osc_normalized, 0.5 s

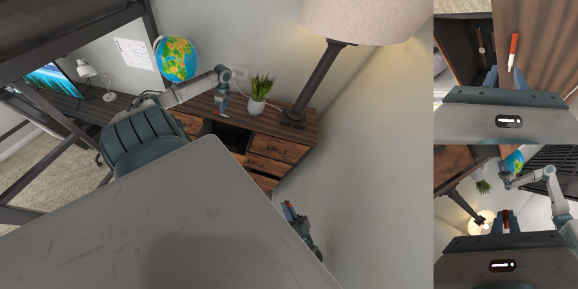R 413 22 990, 12 91 41, -98 5 17, 12. L 476 582 1064, 3 -8 -100, 86 51 -2, 36. Camera 92 64 1640, 31 48 -82, 84 -54 0

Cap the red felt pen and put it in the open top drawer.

[0.000, 0.000, 0.000, 0.000, 0.000, 0.000, 0.99, 0.019, 0.035, -0.010, 0.051, 0.015, -0.017, 0.35]
